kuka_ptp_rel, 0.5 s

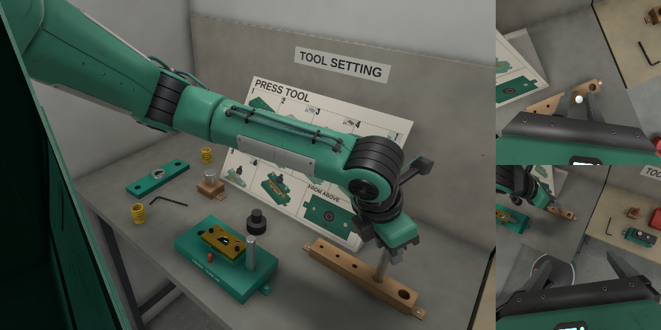R joints 25 36 -31 135 -130 101 12, 453 -155 300, 29 31 -91, 73 -69 0, 110. L joints 45 31 -74 101 34 -72 -130, 577 85 109, 37 -12 -92, -31 -95 0, 29. Torso joints 863. Base. Camera 150 -91 555, 47 68 -56, 82 -57 0

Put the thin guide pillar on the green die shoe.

L: PTP_REL {A1 -0.78, A2 -0.21, A3 -0.44, A4 -1.44, A5 -0.68, A6 1.77, A7 -0.16}
